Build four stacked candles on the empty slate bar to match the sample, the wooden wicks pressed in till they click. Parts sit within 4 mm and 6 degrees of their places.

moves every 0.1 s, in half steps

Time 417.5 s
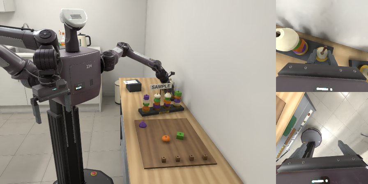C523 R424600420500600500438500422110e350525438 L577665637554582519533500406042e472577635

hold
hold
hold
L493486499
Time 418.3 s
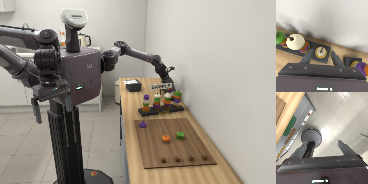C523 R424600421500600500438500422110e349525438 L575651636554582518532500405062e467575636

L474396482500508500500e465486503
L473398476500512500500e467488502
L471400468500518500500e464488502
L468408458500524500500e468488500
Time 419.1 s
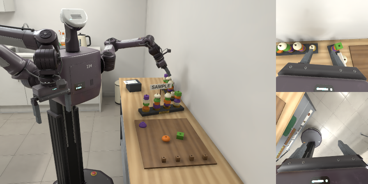C523 R424600421500600500438500422110e349525438 L562617618558582497495500400062e452571637

L474478446498538501500
L474486446500538500500
L473490447500536500500
L474492448500536500500
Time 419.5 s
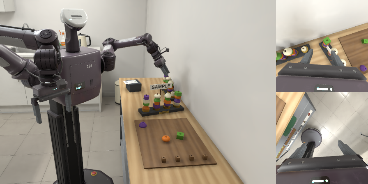C523 R424600421500600500438500422110e350525438 L557614606554582481467500406062e449571637

L474496448500536500500
L473500447498538501500
L471502448498538501500e501508502
L472506449500536500500e504512503
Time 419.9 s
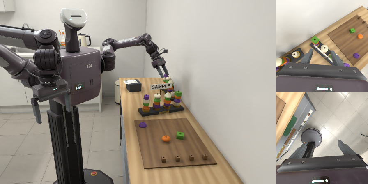C523 R424600420500600500438500422110e350525438 L551614595547582467442500419062e448572637

L472510449500536500500e504506503
L472514449500536500500
L470516450500536500500
L470518450498536501500
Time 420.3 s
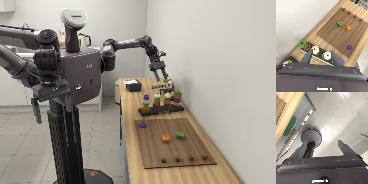C523 R424600420500600500438500422110e349525438 L545618584536582456422500438062e449572637

L470520450498536501500
L470522450499538498500
L470522450500538500500
L470522450500536500500e526502502
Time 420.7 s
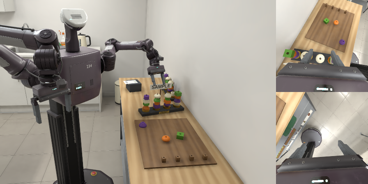C523 R424600421500600500438500422110e349525438 L539623573522582447407500462062e453572637

L470522450500536500500e529504502
L469520453500536500500
L469520453500536500500
L469522453500536500500
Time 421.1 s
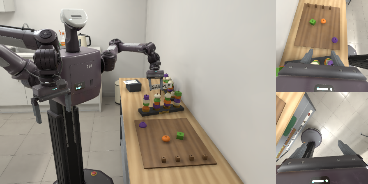C523 R424600421500600500438500422110e349525438 L533628562506582443401500489062e460571637

L469522453500536500500
L469522453500536500500
L470520455500536500500
L470520455500536500500e555506488
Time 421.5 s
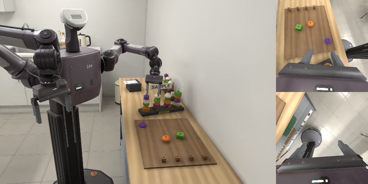C523 R424600420500600500438500422110e349525438 L527633552490582444401500517062e470571635

L468522456500536500500e554512490
L468522456498536501500
L470524455500536500500
L470526455500536500500
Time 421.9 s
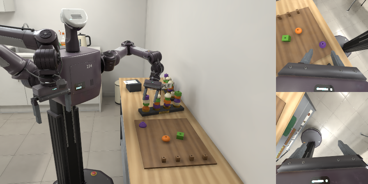C523 R424600421500600500438500422110e349525438 L520639542475582449410500544062e483573631

L470528455500536500500
L471536457500536500500
L471544457499536498500
L472554463499532498500
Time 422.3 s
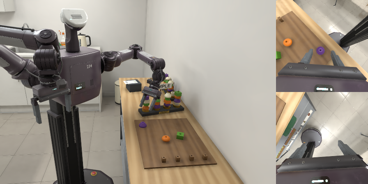C523 R424600420500600500438500422110e349525438 L514648532462582457425500567062e497578624

L476566470500528500500
L484562479500520500500
L492544490
L496524497
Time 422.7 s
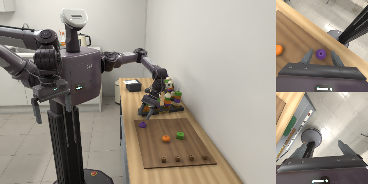C523 R424600420500600500438500422110e349526438 L512660528457582462434500575062e505583617

L497510499
hold
L498500501
hold
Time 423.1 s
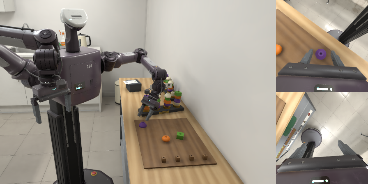C523 R424600420500600500438500422110e349526438 L512661528457582462434500575062e505583617

hold
hold
hold
L498510497
L499524494
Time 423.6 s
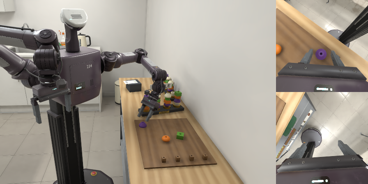C523 R424600421500600500438500422110e349525438 L512663528457582462434500575062e506584617

L497538495
L497546499
L498538501
L498522501
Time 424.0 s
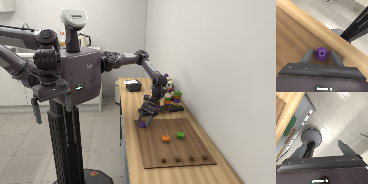C523 R424600420500600500438500422110e349525438 L512671527457582462434500575062e507586615

L498508501
hold
hold
hold
L497498499500502500460
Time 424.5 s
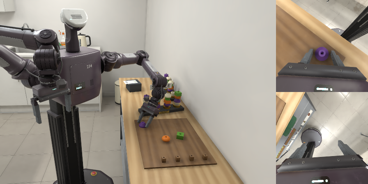C523 R424600420500600500438500422110e349526438 L512672527457582462434500575062e508587615

L497498499500502500460
L498500501500500500460
L498500501
hold
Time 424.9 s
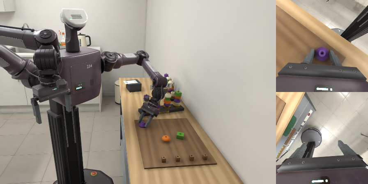C523 R424600420500600500438500422110e349526438 L512672527457582462434500575047e508587615

L498498501500500500460
L497498499500500500490
L497498499500500500490
L498488501500500500490
L498470501
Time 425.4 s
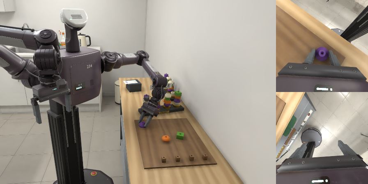C523 R424600420500600500438500422110e349526438 L512671527456582462434500575046e508587615

L501444502499498498500
L503416505500496500500
L511404515500488500500
L524410526500478500500
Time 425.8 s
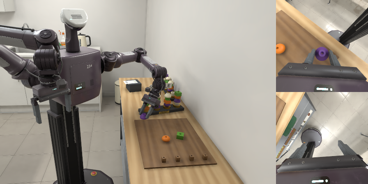C523 R424600420500600500438500422110e349525438 L513655529459582460430500572046e503581619

L534426536500470500500
L539446542500466500500e451478532
L542460543500464500500e452486529
L542470543500464500500
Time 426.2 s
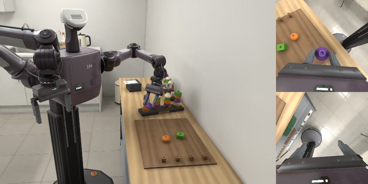C523 R424600421500600500438500422110e349526438 L522642537470582451415500552046e492576627

L540474544500464500500
L540474544500464500500
L542472543500462500500
L543472545500462500500
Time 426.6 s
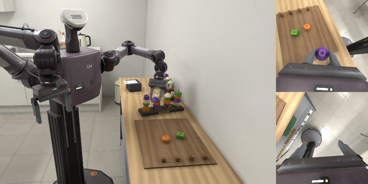C523 R424600421500600500438500422110e349526438 L532637547485582445403500526046e482573632

L541474546500464500500
L541474546500464500500e470504512
L543474545499464498500
L541474546500464500500
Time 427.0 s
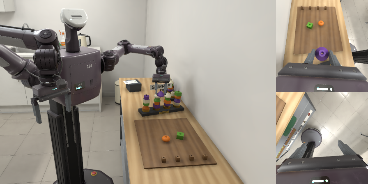C523 R424600421500600500438500422110e349525438 L542631557501582442400500498046e475572634

L541472546500464500500
L542472547502464499500
L541474548502464499500
L540474547500462500500
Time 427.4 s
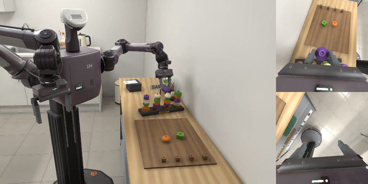C523 R424600421500600500438500422110e349525438 L552625567516582445404500471046e471572635

L538474548499462498500
L535476551499464498500e489506501
L532480553500464500500
L527484553502464499500
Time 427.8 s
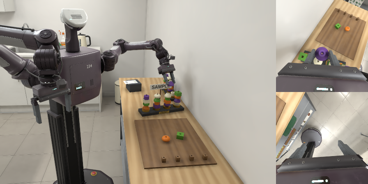C523 R424600421500600500438500422110e349525438 L560621579531582451416499445046e468572636

L524488555502464499500
L520490557500464500500
L517494559500462500500
L513498561500462500500e481504504
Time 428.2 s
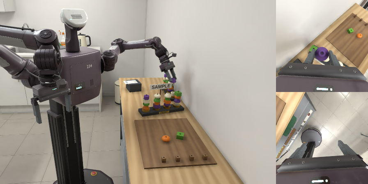C523 R424600421500600500438500422110e349525438 L566619591543582462435500424046e464572636

L508500564502464499500e481508504
L504502564502464499500
L500506566500464500500
L497510568500464500500
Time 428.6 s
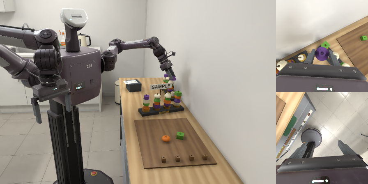C523 R424600421500600500438500422110e349525438 L568620606552582476459500409046e459572637

L495512569500464500500
L492512568500464500500
L491514569502462499500
L492516571502462499500e487508501
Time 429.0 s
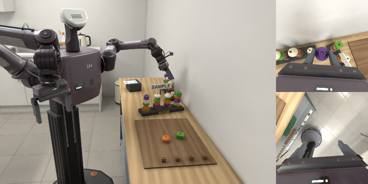C523 R424600421500600500438500422110e349525438 L567624621557582492486500401046e454572637

L491520567500466500500
L492524559500470500500
L493524545500476500500
L494520522
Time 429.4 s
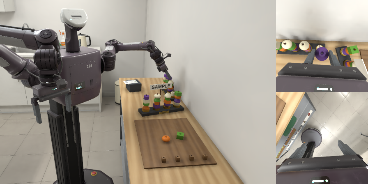C523 R424600421500600500438500422110e349525438 L566629634557582505509499400046e453574637

L495514507502496499500
L497508502
hold
L496500500
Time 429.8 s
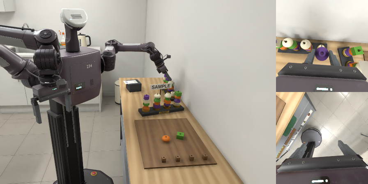C523 R424600421500600500438500422110e349525438 L566631636557582506511500401046e452574637

hold
hold
L497498499
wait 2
L513500502
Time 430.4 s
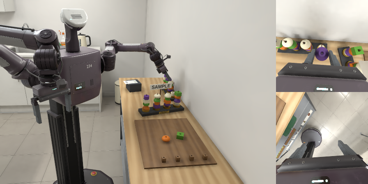C523 R424600421500600500438500422110e349525438 L566632636557582506511500401046e452574637

L530502504
L544506505
L549510505
L534516504
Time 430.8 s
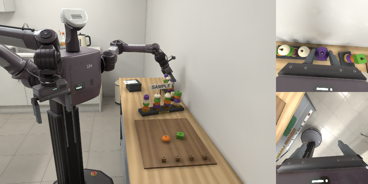C523 R424600421500600500438500422110e349525438 L576634637557582506510500401046e461574637

L514520501
L503524501e503512501
L496532500
L497552499
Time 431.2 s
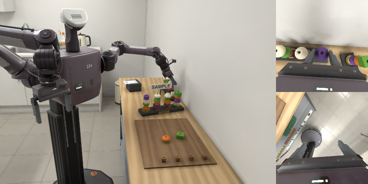C523 R424600421500600500438500422110e349525438 L577642637557582506511500401046e464576637

L499570498
L500570500
L497560499e509514500
L495540498e504512500
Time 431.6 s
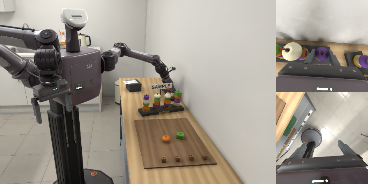C523 R424600421500600500438500422110e349525438 L578657637557582506511500401046e466578637

L496522500e504508500
L496510500
hold
hold
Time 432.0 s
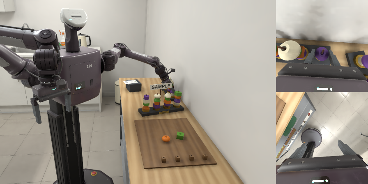C523 R424600420500600500438500422110e349525438 L577658637557582506511500401046e466579637

hold
L497502499500500500516
hold
hold
L497500499
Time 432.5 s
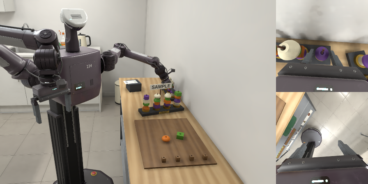C523 R424600421500600500438500422110e349525438 L577659637557582506511500401062e466579637

hold
hold
L496494500
L497480499
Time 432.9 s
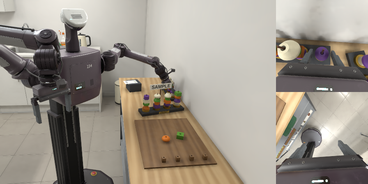C523 R424600421500600500438500422110e349525438 L577659637557582506511500401062e466579637

L497460499
L498432497
L500410491e496490500
L504406475500502500500e502492499
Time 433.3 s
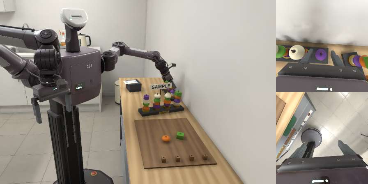C523 R424600421500600500438500422110e349525438 L578645636557582506511500401062e464576637

L510418456500506500500e512492498
L518442433500510500500e529496495
L521462415500512500500
L519476402500514500500
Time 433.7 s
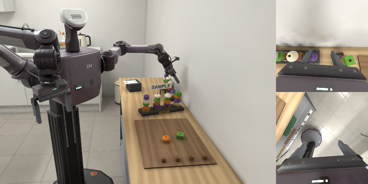C523 R424600421500600500438500422110e349525438 L581632622558582502504500400062e469575636

L516480397500514500500
L511484396500514500500
L505490394500516500500
L498496394500516500500e539508488
